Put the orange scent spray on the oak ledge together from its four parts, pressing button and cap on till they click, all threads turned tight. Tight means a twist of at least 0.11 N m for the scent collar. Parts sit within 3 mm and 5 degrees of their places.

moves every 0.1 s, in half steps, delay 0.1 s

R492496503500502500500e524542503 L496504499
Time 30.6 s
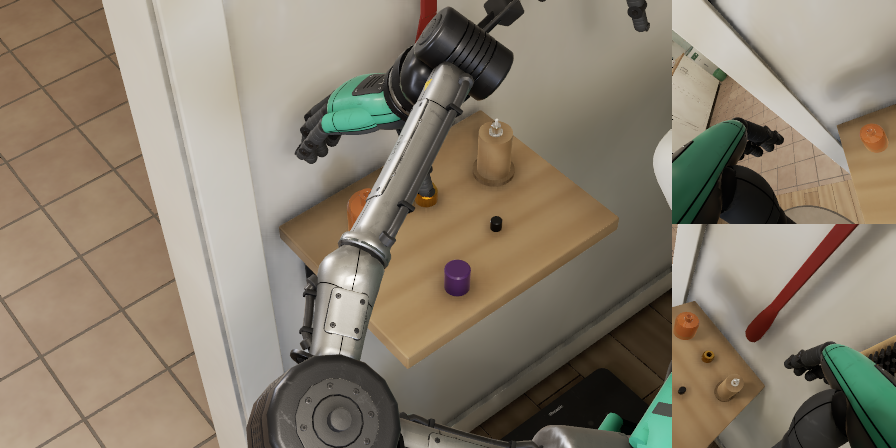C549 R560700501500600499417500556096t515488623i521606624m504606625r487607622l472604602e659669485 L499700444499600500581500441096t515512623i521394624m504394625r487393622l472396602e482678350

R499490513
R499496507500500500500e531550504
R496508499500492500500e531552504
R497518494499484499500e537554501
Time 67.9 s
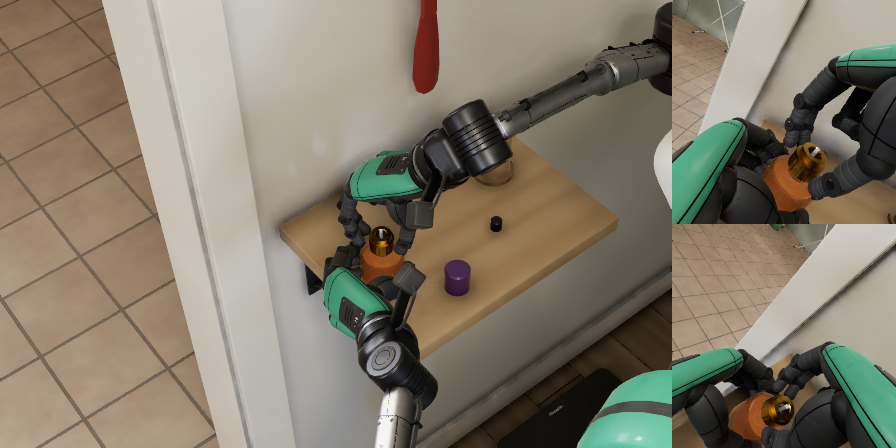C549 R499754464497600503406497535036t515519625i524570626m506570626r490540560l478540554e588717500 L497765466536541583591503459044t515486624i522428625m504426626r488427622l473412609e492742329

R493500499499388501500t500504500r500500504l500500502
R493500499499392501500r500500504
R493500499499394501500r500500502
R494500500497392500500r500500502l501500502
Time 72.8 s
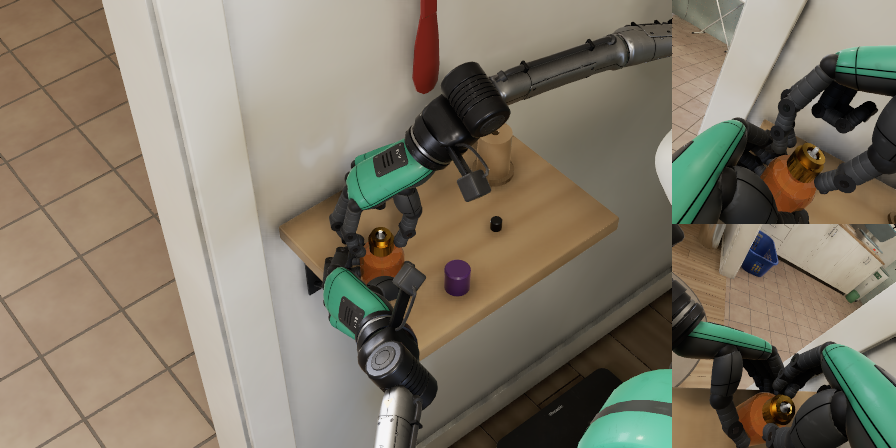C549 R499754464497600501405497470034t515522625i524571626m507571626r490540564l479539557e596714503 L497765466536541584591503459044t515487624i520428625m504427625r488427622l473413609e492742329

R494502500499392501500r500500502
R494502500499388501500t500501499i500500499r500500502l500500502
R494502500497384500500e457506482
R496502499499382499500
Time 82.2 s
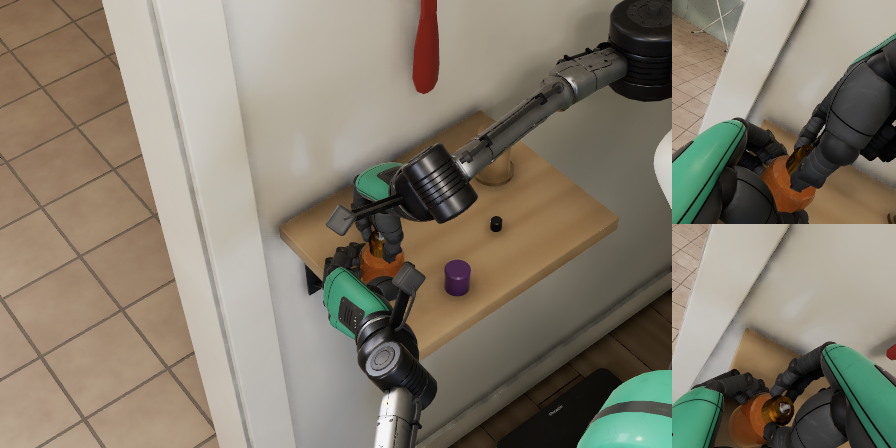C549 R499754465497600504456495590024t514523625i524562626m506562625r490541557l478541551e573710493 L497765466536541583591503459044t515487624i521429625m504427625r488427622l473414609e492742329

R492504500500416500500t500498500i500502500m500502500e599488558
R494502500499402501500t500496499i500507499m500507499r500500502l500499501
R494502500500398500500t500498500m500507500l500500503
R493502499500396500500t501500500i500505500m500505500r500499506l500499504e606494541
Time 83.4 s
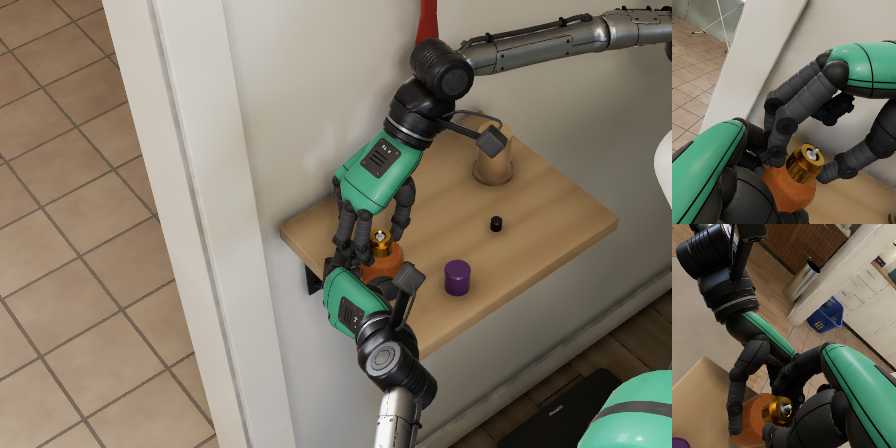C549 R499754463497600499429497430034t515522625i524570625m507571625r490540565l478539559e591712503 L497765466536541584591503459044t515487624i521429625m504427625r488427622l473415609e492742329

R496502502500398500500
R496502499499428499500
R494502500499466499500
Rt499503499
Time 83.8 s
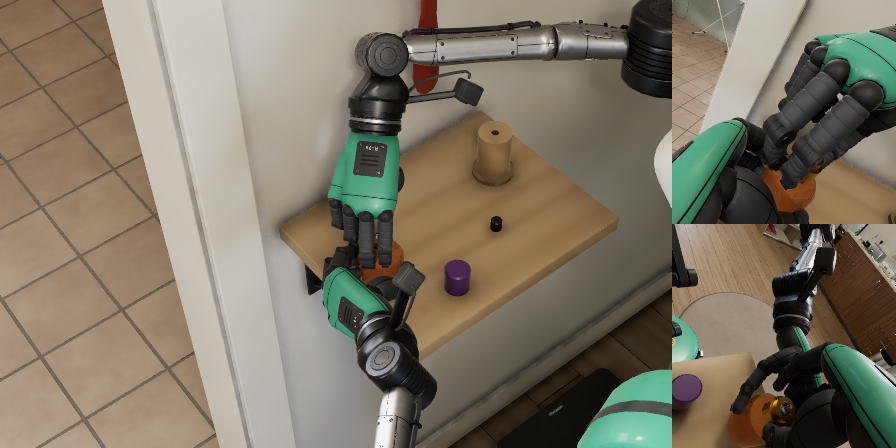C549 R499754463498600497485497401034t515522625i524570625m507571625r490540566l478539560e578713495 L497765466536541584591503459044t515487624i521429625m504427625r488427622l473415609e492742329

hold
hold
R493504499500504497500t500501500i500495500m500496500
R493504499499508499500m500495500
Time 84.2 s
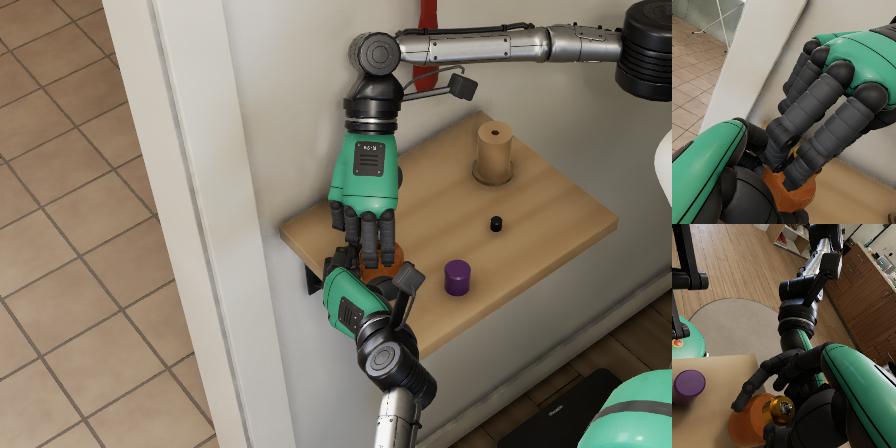C549 R499754463499600497488497401033t515523624i524570625m507571625r490540566l478539560e577713495 L497765466536541584591503459044t515487624i521429625m504427625r488427622l473415609e492742329

R493504502500518500500t500501500i500494500m500495500
R493504502500530500500t500501500i500494500m500495500e560496536
R493504502500558500500i500494500m500495500
R493504502499584499500i500494500m500495500
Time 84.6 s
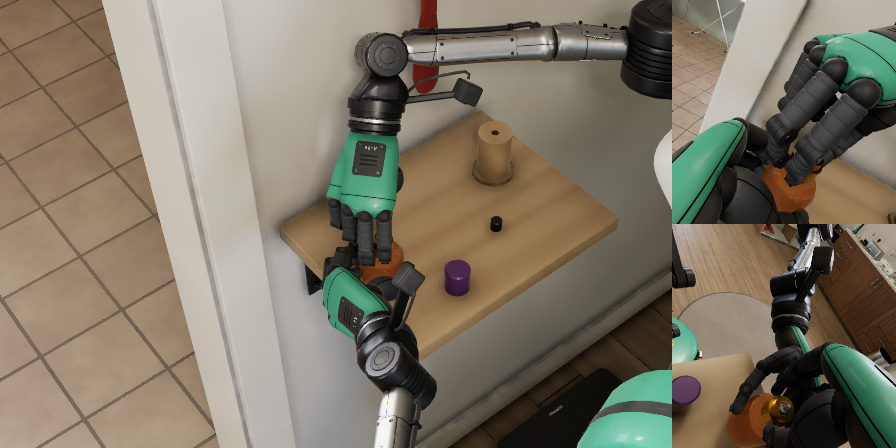C549 R499754463499600497476497403028t515521625i524563626m507565625r490540566l478539560e580713497 L497765466536541584591503459044t515487624i521429625m504427625r488427622l473415609e492742329

R494504503499598499500i500499500m500495500
R492504503500602500500t501507499i499498499m499499499
R493504502499600501500t502513498i499495498m499496498r500500498l501501498e586468530
R493504502499596501500t502519496i498491497m499493497r500500497e567478521
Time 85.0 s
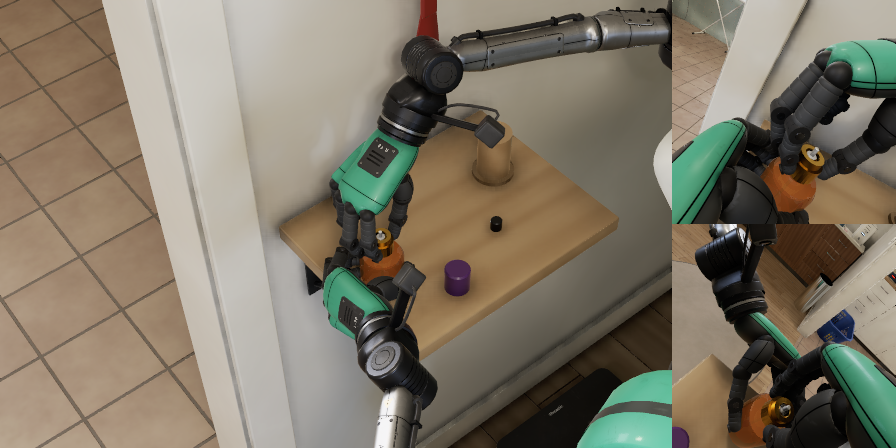C549 R498754463497600499419497442024t514522625i524560626m506562625r490540566l478539559e594709504 L497765466536542584591503459044t515487624i521429625m504427625r488427622l473415609e492742329

R494504503499596501500t502519496m500492497r500500497l501500497e550500513
R494506503500600500500t502519495i498489497m500491496r500500497l501500498
R494506503500604500500r500500497l500500498
R494506503500604500500r500500497l500500498
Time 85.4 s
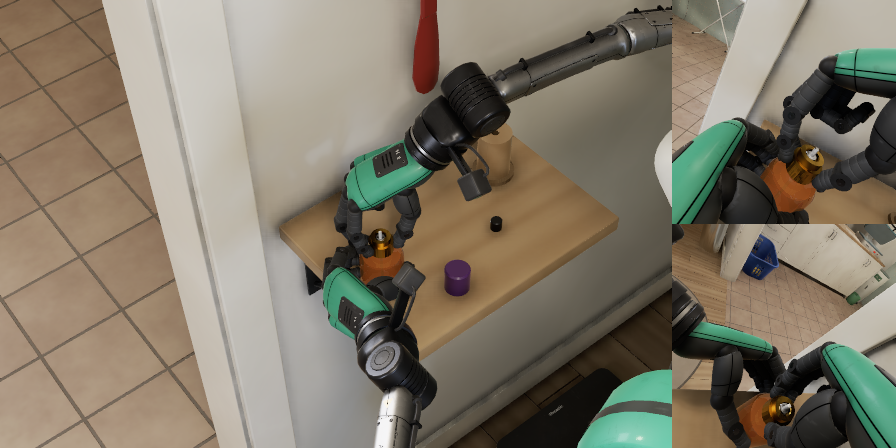C549 R499754464496600500400496496022t514524625i524560626m506561625r490540563l479539556e595709504 L497765466536541583591503459044t515487624i521429625m504427625r488427622l473415609e492742329

R494506503500604500500r500500497l500500498
R496506504500604497500e452494481
R497506503500606497500r500501497l500501498
R497506503500602497500e445496468
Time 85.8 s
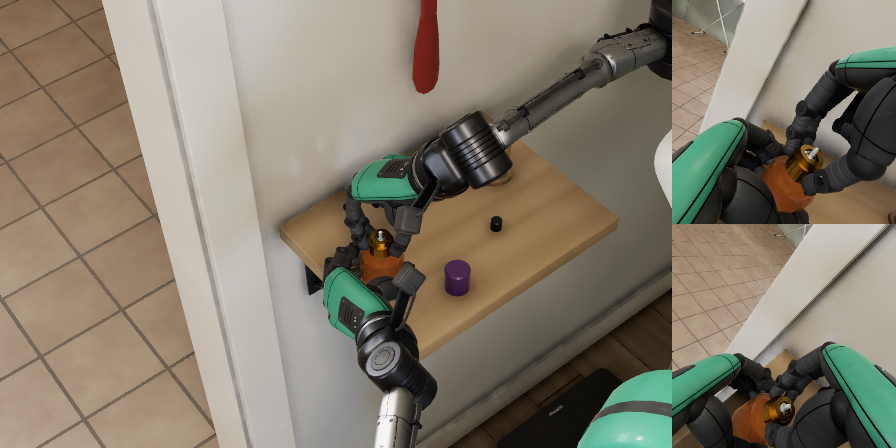C549 R499754464496600502422495562022t513524624i524559626m506561625r490540559l479540554e584710499 L497765466536541583591503459044t515487624i521429625m504427625r488427622l473415609e492742329

R497506500501572499500
R497506500503534497500r500501499l500501498
R497506500
hold
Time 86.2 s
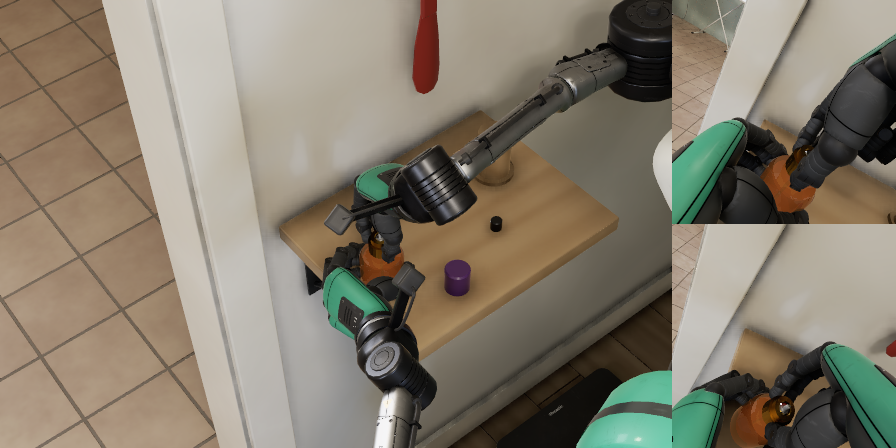C549 R499754465496600504461495592022t514524624i524560626m506561625r490541557l478541552e572710492 L497765466536541583591503459044t515487624i521429625m504427625r488427622l473415609e492742329

Rt503518495i498489496r499501499
Rt502511498i499493498m500494498r500501500
R494504500499496499500t500502500i500499500m500499500r500500501
R494504500499488499500t500499500i499501500m500501500r500499500
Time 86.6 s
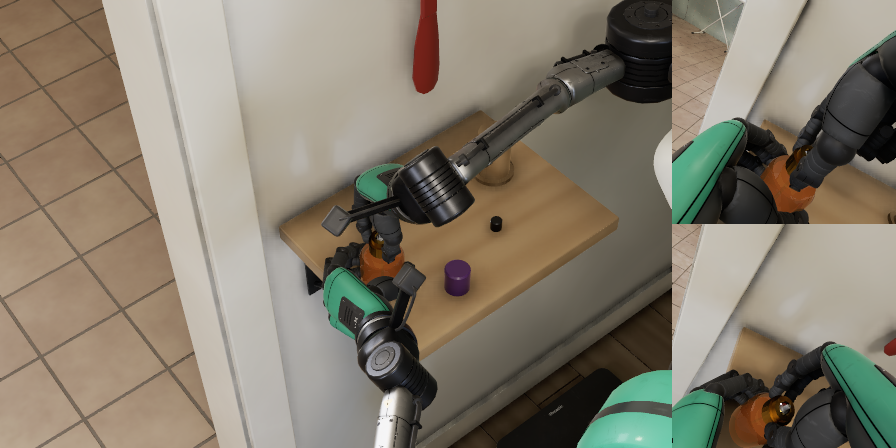C549 R499754465497600505461495592022t514524624i525560626m506562625r490542556l478541551e572710492 L497765466536541583591503459044t515487624i521429625m504427625r488427622l473415609e492742329

R494506500499480499500t500499500i499502500m500501500
R494506500500464500500t500498500i499502500m500502500
R492504500500434500500t500498500i500502500m500503500e584488553
R492502500500410500500t500496500i500508499m500508499r500500502l500499502
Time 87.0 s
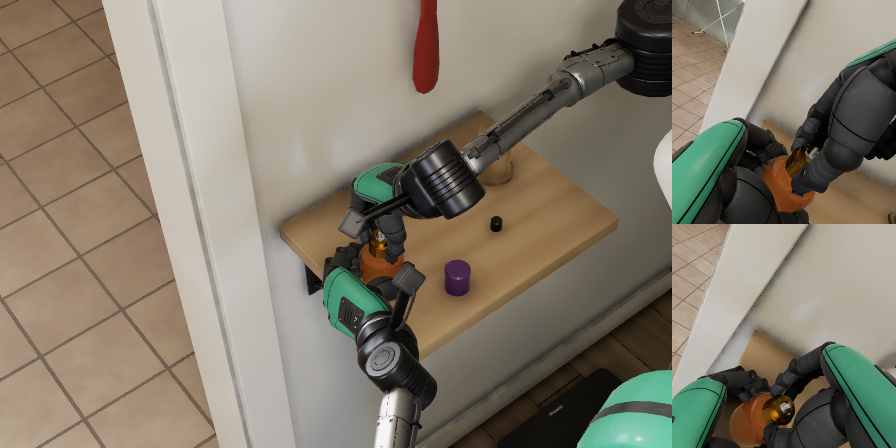C549 R499754464497600504444495583027t514521625i524563626m506564626r490541556l478541551e575710494 L497765466536541584591503459044t515487624i521429625m504427625r488427622l473415609e492742329

R494502500500398500500t501498500i500508499r500499506l501498505
R496502499500396500500t501500500m500504500l500499504e614494548
R493502499500396500500t501503500l501498503
R493500499499398501500t500504500r500500502l501499504
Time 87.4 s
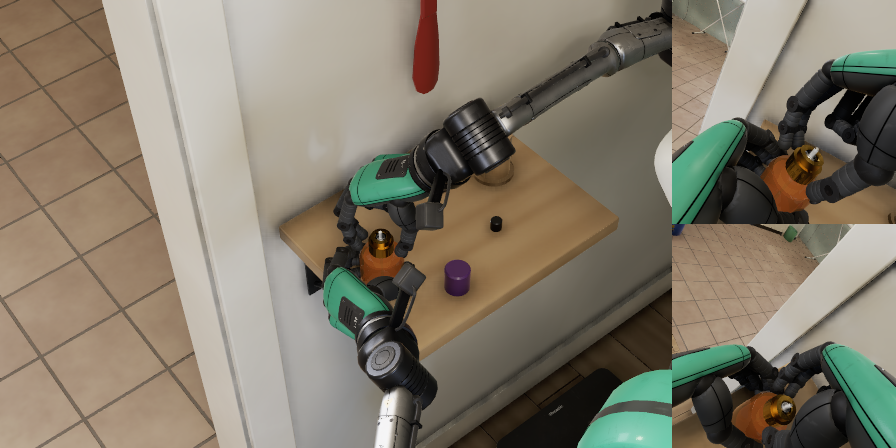C549 R499755464497600502404496528037t515520625i524571625m506571625r490540562l478540555e589709502 L497765466536541583591503459044t515487624i521429625m504427625r488427622l473415609e492742329

R493502499499400501500t500503500r500500502
R494500500499402501500r500500502l500501503
R493500502499402501500r500500502l500500501
R493500502497402500500i500499500r500500502l500500501
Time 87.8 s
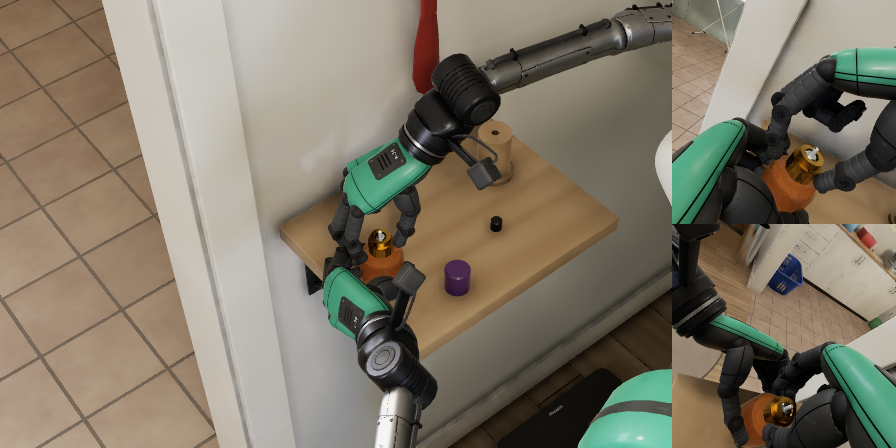C549 R499754463497600500408497461034t515522625i524571625m506571625r490540564l479539559e596709504 L497765466536541584591503459044t515487624i521429625m504427625r488427622l473415609e492742329

R494502500497400500500
R496502499497396500500t500502499e468514487
R497502500500396500500
R494500500500404500500
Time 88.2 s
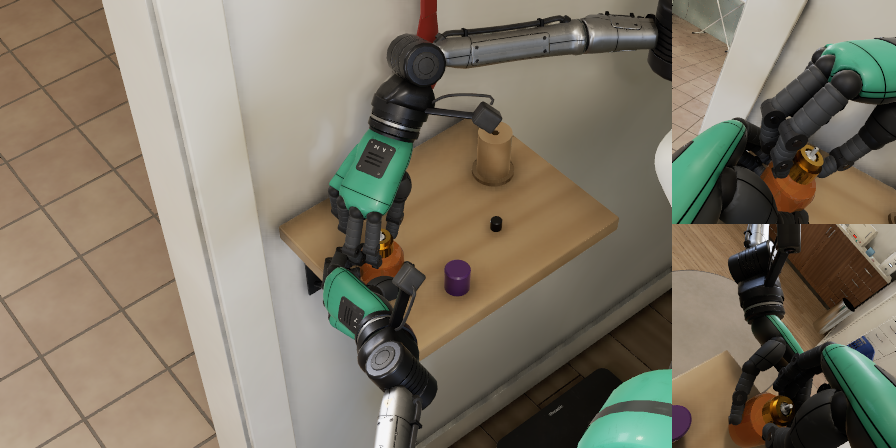C549 R499755463498600498454497411034t515522624i524570625m506571625r490540566l479539560e588713501 L497765466536541584591503459044t515487624i521429625m504427625r488427622l473415609e492742329

R494502500499440499500t499502500
R494504500499474499500
Rt499503500
R494502500
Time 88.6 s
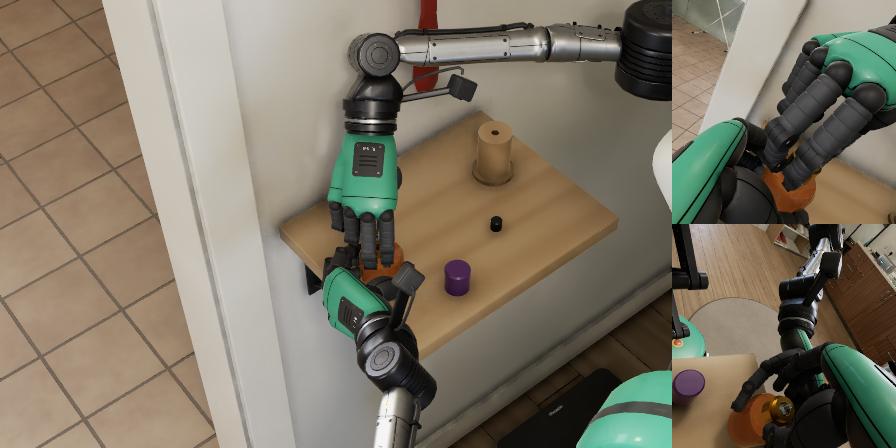C549 R499754463499600497489497401033t515522624i524570625m506571625r490540566l479539560e577713495 L497765466536541584591503459044t515487624i521429625m504427625r488427622l473415609e492742329

hold
hold
R493504502499504499500t500502500i500496500m500496500
R493504502499510499500t500501500i500495500m500495500
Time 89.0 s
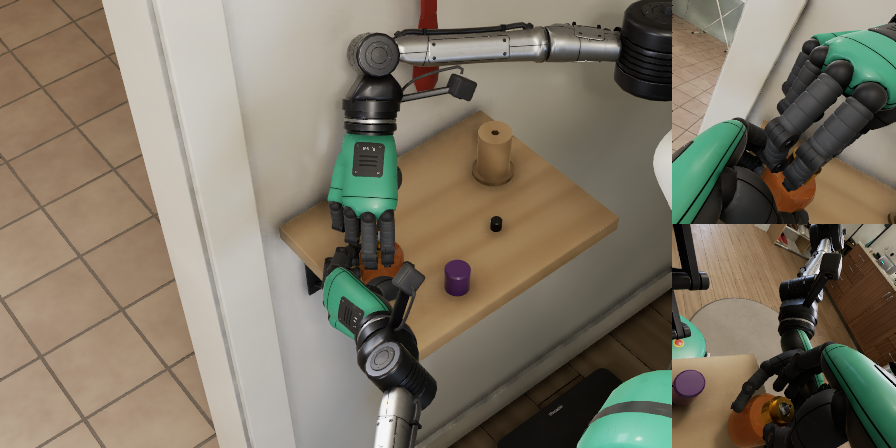C549 R499754463499600497488497401033t515522625i524570625m506571625r490540566l479539560e577713495 L497765466536541584591503459044t515487624i521429625m504427625r488427622l473415609e492742329

R493506502500518500500i500494500m500495500
R494504500500530500500i500494500m500495500
R493504502500558500500i500494500m500495500e584494545
R492504503499584499500i500494500m500495500
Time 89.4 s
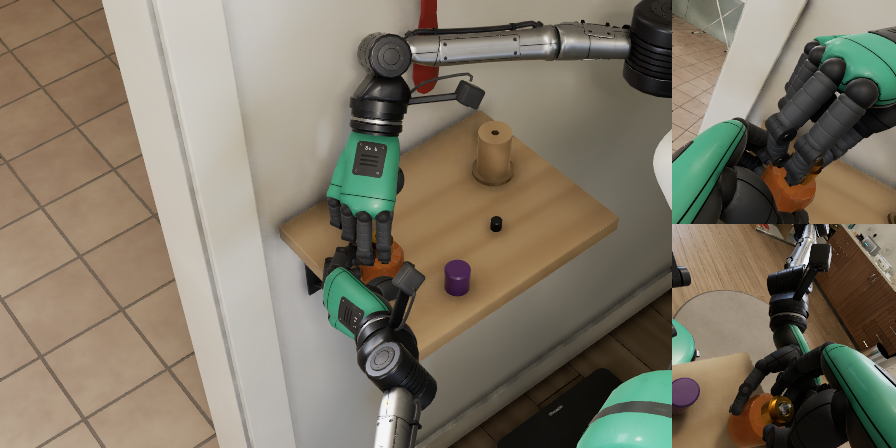C549 R499754463499600497472497404027t514522625i524562626m506564625r490540566l479539560e580713497 L497765466536541584591503459044t515487624i521429625m504427625r488427622l473415609e492742329

R493504502499598499500i500499500m500495500
R493506502499602501500t501509498i499496498m500497498
R493506502499600501500t502521495i498491497m499493496r500500498l500501498
R494506503499596501500t504531490i497486495m499488494r500500497l501500497
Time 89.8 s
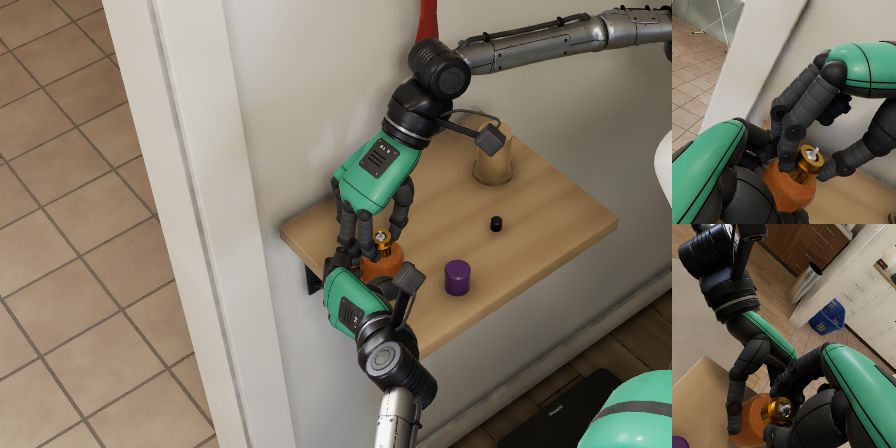C549 R498755464497600499419497442023t514522624i524560625m506561625r490540566l479539560e592711503 L497765466536541584591503459044t515487624i521429625m504427625r488427622l473415609e492742329

R494504503500596500500t504533489i497485494m499486494r500500497l501500497e547496514
R494504503500600500500i497484494r500500497l501501497
R493506505500604500500i497483493m500485493r500500497l501500498
R493506505500604500500r500500497l500500498
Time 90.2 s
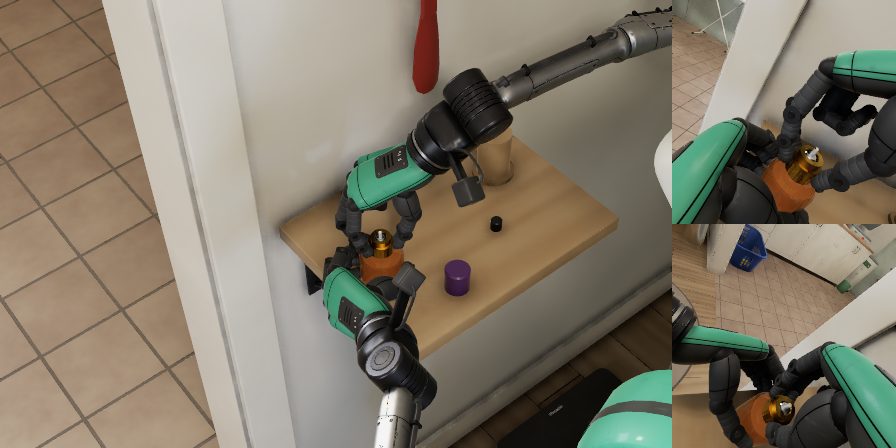C549 R499754464496600500400496505021t513525624i524560625m506561625r490540562l479540556e595709504 L497765466536541583591503459044t515487624i521429625m504427625r488427622l473415609e492742329

R494506503500604500500t506532489m499485493r500500497l500500498
R494506503501604499500e452494481
R494506503501606499500i496485494r500501498l500501498e444488473
R496506502501602499500
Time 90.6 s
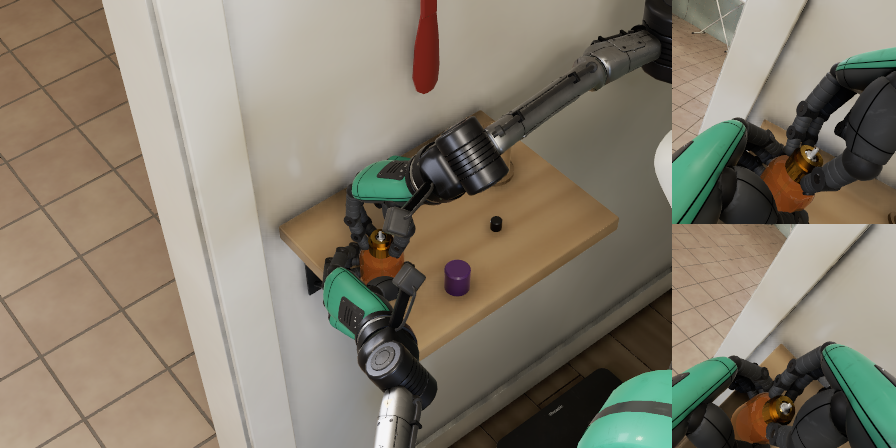C549 R499754464496600502428495569020t512525624i525559625m506561625r490540559l479540553e584710499 L497765466536541583591503459044t515487624i521429625m504427625r488427622l473415609e492742329

R496506502501572499500
R496506502501534496500t507532489i496484494r499501499l500501499
hold
hold
